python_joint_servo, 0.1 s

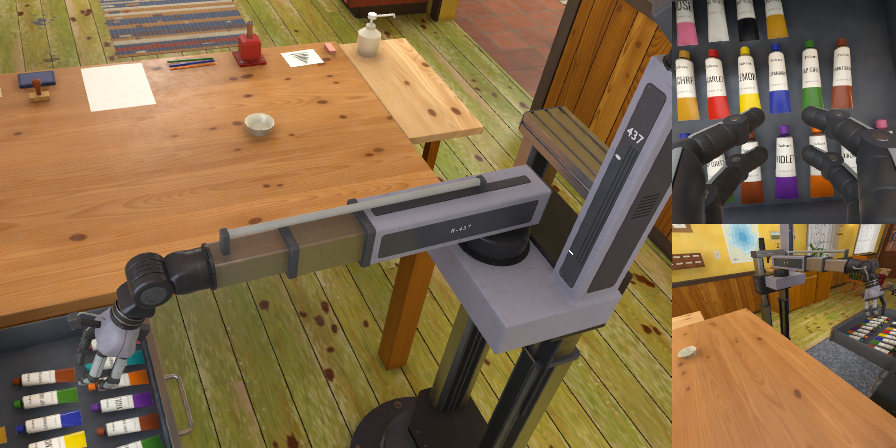R joints -2 123 116 -3 -61 95, 887 14 931, 48 -3 -88, -5 -100 0, 28, tips 18 -22 147, 18 22 147, -18 22 147, -18 -22 147. Torso joints 817. Camera 852 834 2030, -33 -66 -68, -92 37 10
arm.servo_j([-0.028, 0.123, 0.116, -0.045, -1.070, 1.662])
arm.gripper.move(0.028)
arm.move_thumb(0.018, -0.022, 0.147)
arm.move_index(0.018, 0.022, 0.147)
arm.move_middle(-0.018, 0.022, 0.147)
arm.move_ring(-0.018, -0.022, 0.147)
torso.move(0.817)

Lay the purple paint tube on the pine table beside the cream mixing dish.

arm.servo_j([-0.028, 0.121, 0.114, -0.047, -1.053, 1.664])
arm.gripper.move(0.029)
arm.move_middle(-0.018, 0.023, 0.147)
torso.move(0.788)
